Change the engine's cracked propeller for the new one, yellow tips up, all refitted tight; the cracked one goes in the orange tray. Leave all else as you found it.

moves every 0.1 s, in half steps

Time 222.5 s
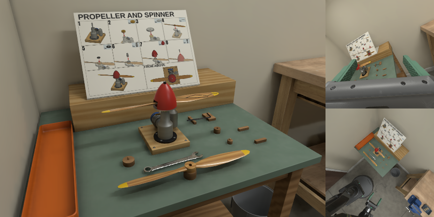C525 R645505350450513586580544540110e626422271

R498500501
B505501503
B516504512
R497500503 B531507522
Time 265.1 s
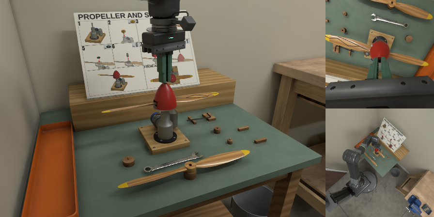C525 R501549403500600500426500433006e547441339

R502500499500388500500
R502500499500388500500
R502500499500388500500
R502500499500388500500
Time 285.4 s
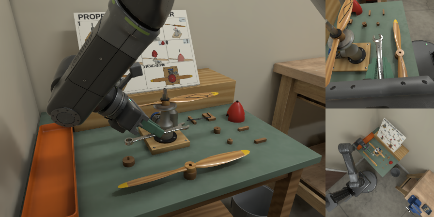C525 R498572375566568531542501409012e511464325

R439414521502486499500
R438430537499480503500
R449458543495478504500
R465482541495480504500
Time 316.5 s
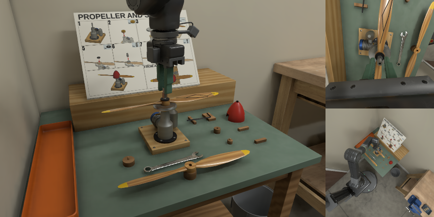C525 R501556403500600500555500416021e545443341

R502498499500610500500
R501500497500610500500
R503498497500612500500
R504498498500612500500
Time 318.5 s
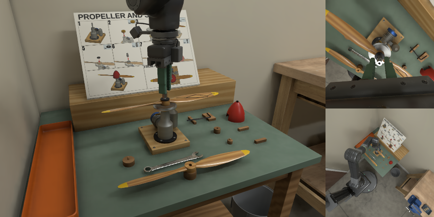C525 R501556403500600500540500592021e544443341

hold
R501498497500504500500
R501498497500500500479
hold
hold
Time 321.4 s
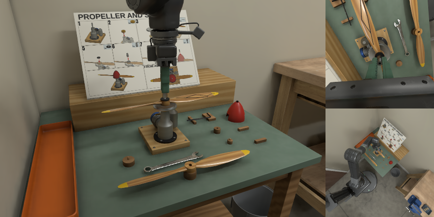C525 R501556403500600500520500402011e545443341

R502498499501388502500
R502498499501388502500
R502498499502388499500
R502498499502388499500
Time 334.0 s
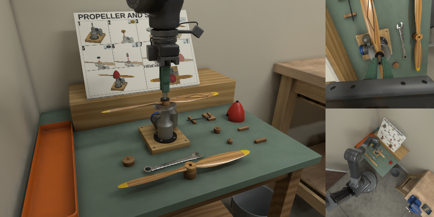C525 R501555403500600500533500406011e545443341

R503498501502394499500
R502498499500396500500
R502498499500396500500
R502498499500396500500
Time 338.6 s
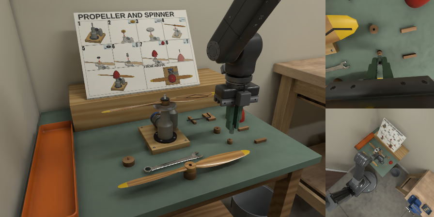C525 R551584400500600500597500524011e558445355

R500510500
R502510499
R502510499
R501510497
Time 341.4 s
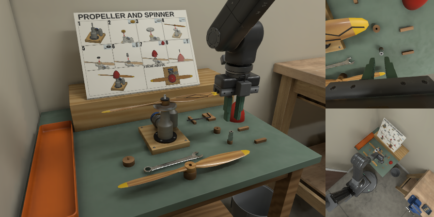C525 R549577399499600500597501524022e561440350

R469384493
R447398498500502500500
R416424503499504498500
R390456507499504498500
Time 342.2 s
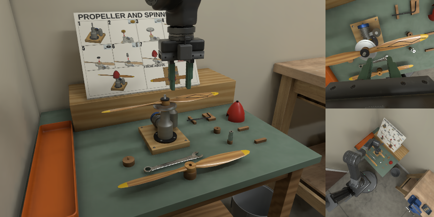C525 R509554402500600500598500519034e551439339

R429510502
R458510498
R485506500
hold
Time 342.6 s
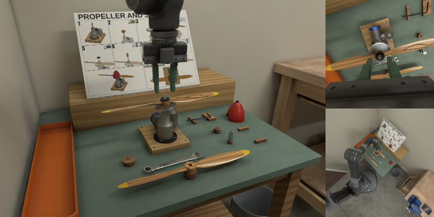C525 R501556403500600500598500519034e545443341

hold
hold
R502514499
R502530499
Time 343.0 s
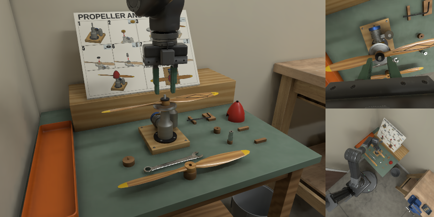C525 R501558403500600500598500519034e544443341

R504530498
R504518498
R504508498502500499500
hold
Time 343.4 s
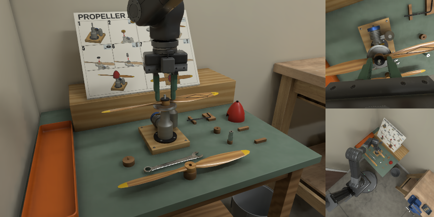C525 R502562403500600500598500519034e543445343

hold
R502498499500500500466
hold
hold
hold
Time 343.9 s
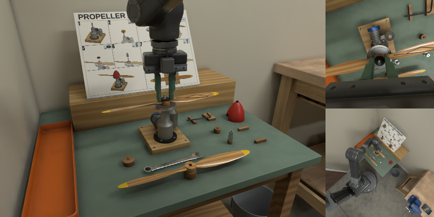C525 R501562403500600500598500519024e542445343

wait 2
R502496499
R502488499
R502478499
R504468498
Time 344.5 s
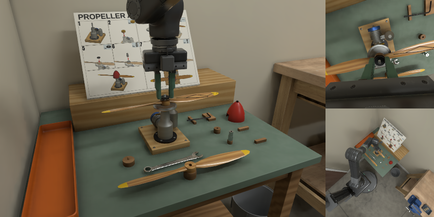C525 R501560403500600500598500519024e543444342

R504466498
R502478499
R502492499
hold
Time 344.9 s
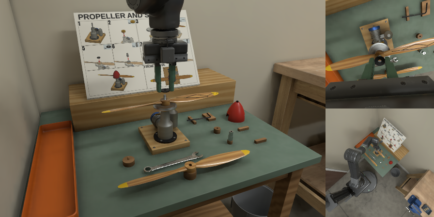C525 R502555403500600500598500519024e545443341

hold
R519498494500520500500
R540500487500542500500
R564502482501568502500
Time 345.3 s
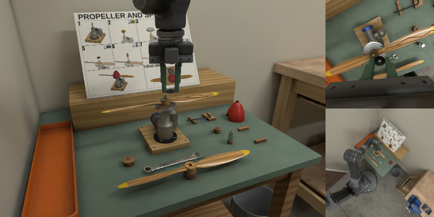C525 R507556401500600500600500498024e547441340

R579504477500586500500
R591504475500598500500
R597504472500604500500
R597506472500608500500
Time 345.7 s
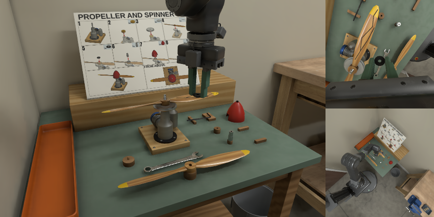C525 R524557396500600501579501438024e556435336

R589514474498606501500
R575538477498588501500
R557564480499566498500
R531594487499538498500
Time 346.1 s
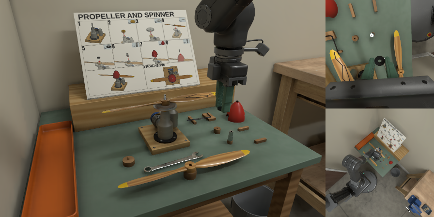C525 R540567391500600500521500402024e561434338

R508614492
R496616495
R494604496
R497576497
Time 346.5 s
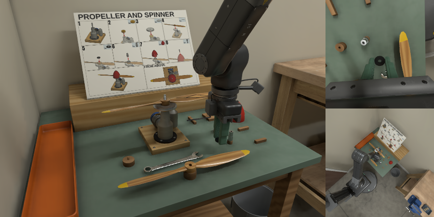C525 R540591390500600499519499402024e550447352

R498550496
R499528498
R501518497
R502508499
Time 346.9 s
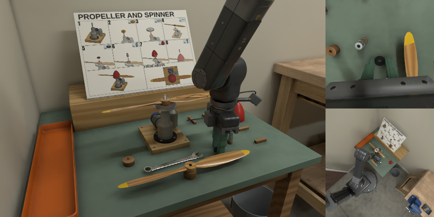C525 R540598390500600500519500402024e546452357

hold
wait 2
R499500498500500500515
R499500498500500500510
hold
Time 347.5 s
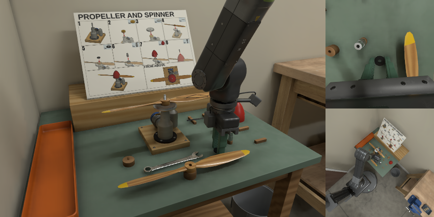C525 R539598390500600500519500402024e545453357

R502498499
hold
hold
hold
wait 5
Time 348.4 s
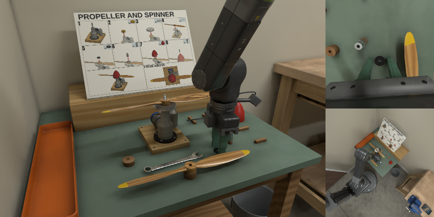C525 R540598390500600500519500402034e545453357

R502484499
R504458498
R507426501
R512398503
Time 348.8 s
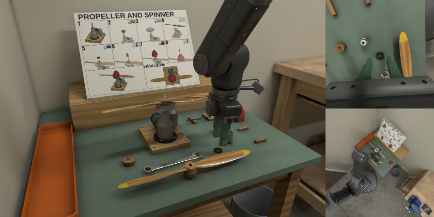C525 R540589390500600500519500402034e550447352

R513382505
R511374506
R494384511499498507500
R468406518495496519500
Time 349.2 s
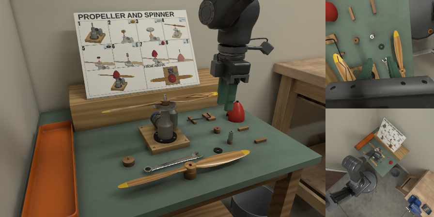C525 R540561393496600499520500402034e563433337

R441434525489492535500
R419460530484488546500
R403476532483486553500
R395484533485486556500
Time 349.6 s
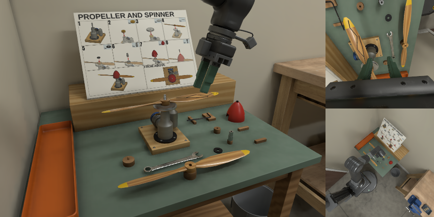C525 R522553399463592487528498404034e566434340

R398492530486488554508
R407502522487490547500
R424516510492492532500
R446528496495496515500
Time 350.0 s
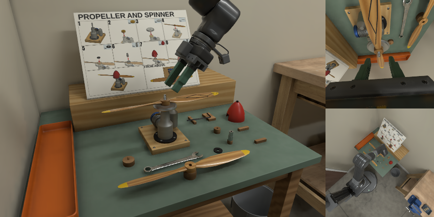C525 R504555403441577477536500407042e562442353

R469528489
R488514492
hold
hold
R497514499
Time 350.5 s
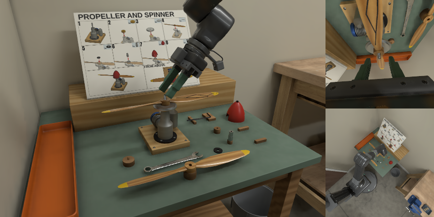C525 R501557402440577477535500406042e559444355

R492528497
R492530497
R497522497
R501510497
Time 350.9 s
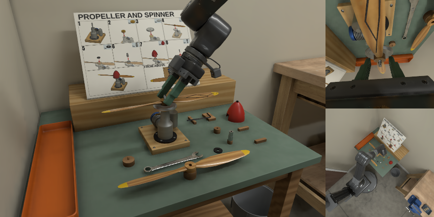C525 R500563402440577477535500406042e557447357

hold
hold
R502500499500500500460
R502500499500500500460
R502498499501500502460
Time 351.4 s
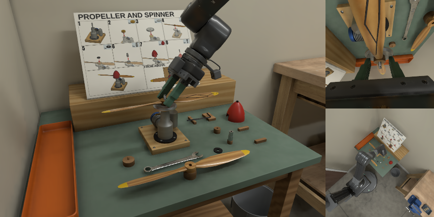C525 R500564402440577477535500406042e557447358

hold
R501498497500500500472
hold
R502496499
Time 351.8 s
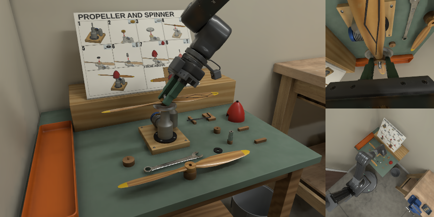C525 R500564402440577477535500406026e557447358

R502484499
R502470499
R501462497
R501462497
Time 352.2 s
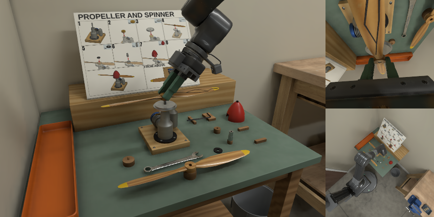C525 R500559402440577477535500406026e558445355

R502462499
R502464499
R501478497
hold
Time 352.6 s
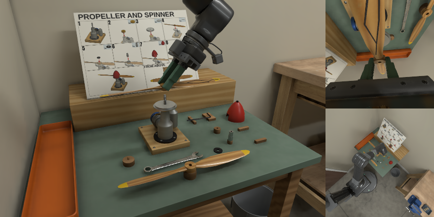C525 R500552402440577477535500406026e560442352

hold
R502498499
R500496500500502500500
R486486502501512493500
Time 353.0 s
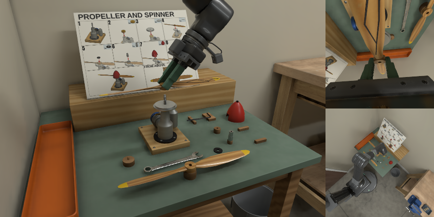C525 R499552402440577478534500406026e560442352

R466478506502526484500
R441476503501540478500
R419484499501552478500
R406496494505558481500
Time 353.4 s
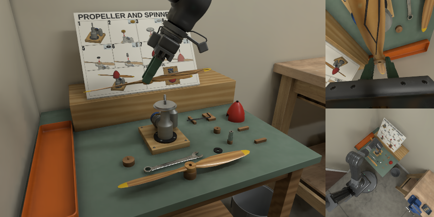C525 R485548403449586496502497400026e554439343

R401510487505560485500
R398520480505558491500
R400526473506554498500
R404530467505548502500
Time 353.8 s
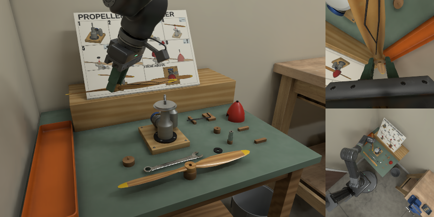C525 R466552400457589516466501406026e540443335

R408534463504544505500
R415540458502542506500
R420544455503540507500
R431548455503540507500
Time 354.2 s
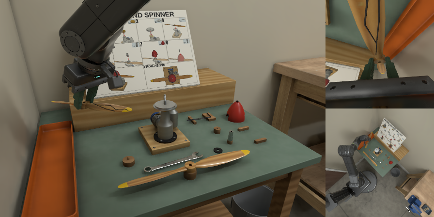C525 R445562390463587533435501424026e525451329

R440550456504540505500
R448554459507542506500
R456558462510544509500
R463558464513542510500
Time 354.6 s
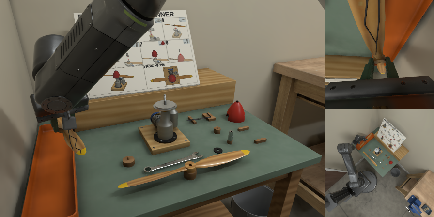C525 R435572383471584546417502444026e512462324

R468554466515538511500
R479546472514530512500
R490536482508518510500
R497518493504508505500
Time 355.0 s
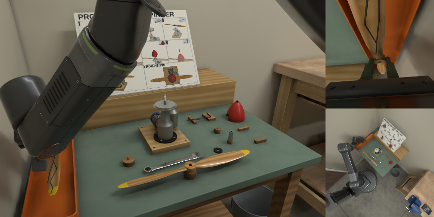C525 R429583377477577560407500464026e503473320

hold
hold
hold
R504520498
R504540498
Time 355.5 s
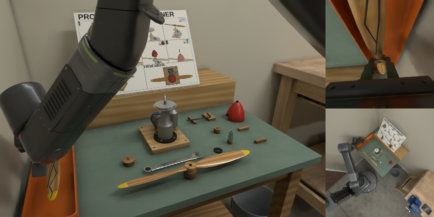C525 R429585377477577560406500465026e502475320

R504544498
R504532498
R504524498
R502520499
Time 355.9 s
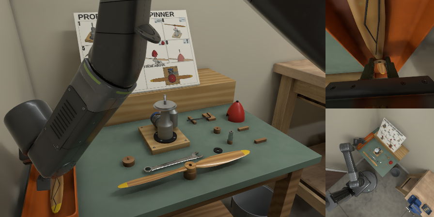C525 R430594377477577560406500465026e499480321

R502512499
hold
hold
R502498499500500500516
hold
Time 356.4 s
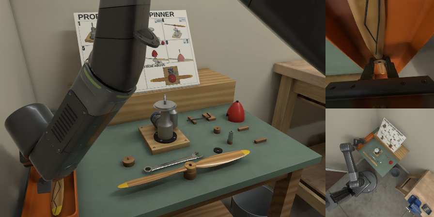C525 R429595377477576560406500465026e499481321

hold
hold
hold
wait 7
R505484496
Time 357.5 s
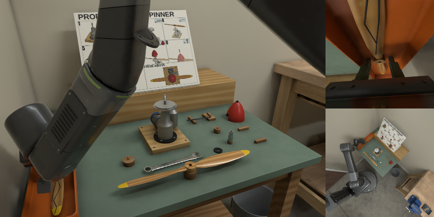C525 R429595377477576560406500465042e499481321

R509460490
R526444489491506499500
R557442496476516499500
R587452505461530501500
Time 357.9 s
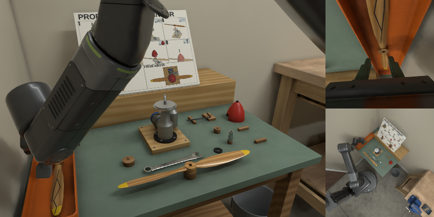C525 R435585375480581555405498470042e504471320

R609472511450542506500
R620490508444550511500
R624498502441556514500
R625498493439560515500
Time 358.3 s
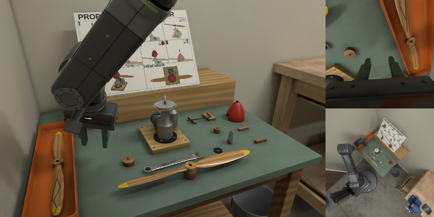C525 R459582377487596525401485508042e517457326

R624498485438562517500
R621498477437564520500
R618494472437564525500
R615492469438562528500
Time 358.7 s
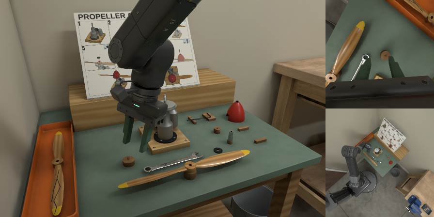C525 R485581372475596489420486558042e533448337

R612490468441560531500
R609496470449556532500
R605506471457550533500
R586518477471540529500
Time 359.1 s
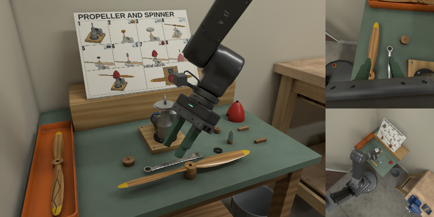C525 R507581366445579473452497588042e551446352

R559526486484526520500
R533522491491514510500
R513510495
hold
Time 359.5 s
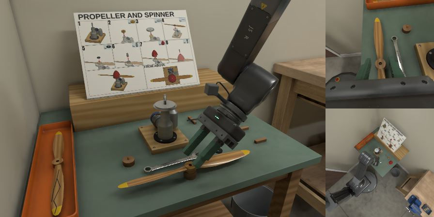C525 R516585364434571475465500594042e557450362

hold
R502500499
hold
R502502499
hold
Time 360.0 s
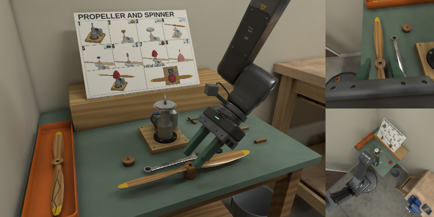C525 R516586364434571475464500593042e557451362

R501500497
hold
hold
R497510497
R494522496
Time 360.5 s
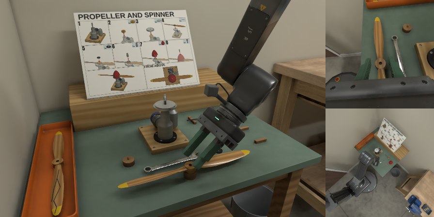C525 R515586364434571475464500593042e557452363

R495526498
R499520498
R501510497
hold
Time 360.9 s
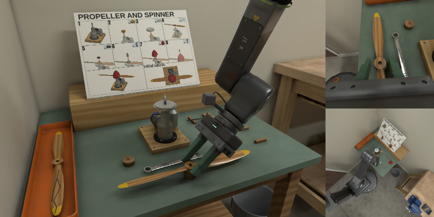C525 R514591363434571475464500593042e555455366

hold
R500498500500500500460
R500498500500500500460
R502498499500500500460
hold
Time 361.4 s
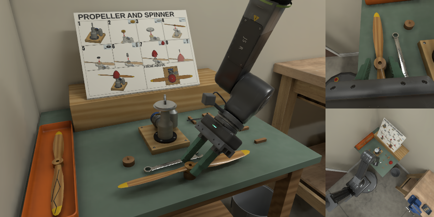C525 R515591363434571475464500593042e555455366

hold
hold
R499500498500500500466
hold
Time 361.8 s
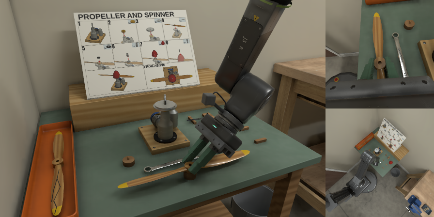C525 R514591363434571475464500593026e555455366

R501496497
R502482499
R500466500
R501458497
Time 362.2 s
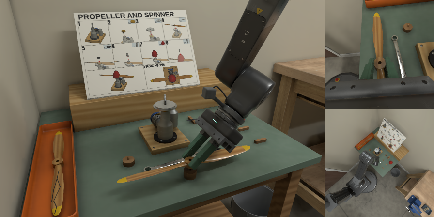C525 R514587364434571475465500594026e556452364

R501460497
R501476497
hold
R500498500
